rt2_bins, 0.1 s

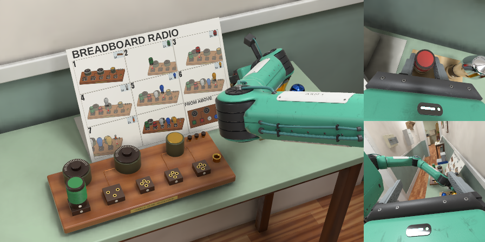R 480 -226 461, 9 99 -7, 99 -10 -9, 110. L 753 81 63, 72 -11 -68, -16 -99 -1, 41. Camera -190 1024 1082, 59 -45 -67, -60 -80 1

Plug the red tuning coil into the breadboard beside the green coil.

0 128 128 128 128 128 128 0 128 128 131 128 128 128 189
